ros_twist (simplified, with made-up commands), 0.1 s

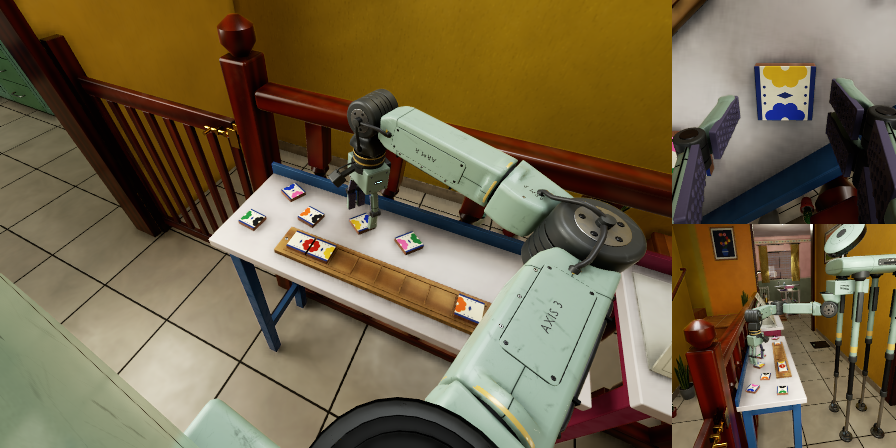R 694 251 49, 0 0 -100, 54 84 0, 65. Base. Camera 223 41 571, 57 35 -74, 52 -85 0

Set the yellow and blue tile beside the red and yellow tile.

twist: {linear: {x: 0.000, y: 0.000, z: 0.000}, angular: {x: 0.00, y: 0.00, z: 0.00}}
gripper: {position: 0.065}
cmd_vel: {linear: {x: 0.000, y: 0.000}, angular: {z: 0.00}}
